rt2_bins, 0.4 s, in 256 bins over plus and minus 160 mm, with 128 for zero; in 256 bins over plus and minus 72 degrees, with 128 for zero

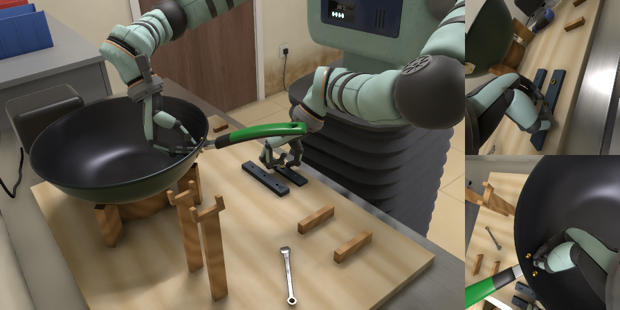R 496 -48 1006, -51 72 -46, 62 -6 -78, 0, tips 13 37 104, 18 44 105, 4 43 105. L 307 -6 874, 6 9 -99, -81 59 0, 9, tips 14 -24 90, 15 -54 91, 5 -36 62. Base. Camera 831 484 1397, -52 -65 -56, -75 66 -7

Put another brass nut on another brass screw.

0 128 128 128 128 128 128 255 128 128 128 128 128 128 128 128 128 128 127 129 128 128 128 244 128 124 128 129 132 127 128 128 128 128 128 128
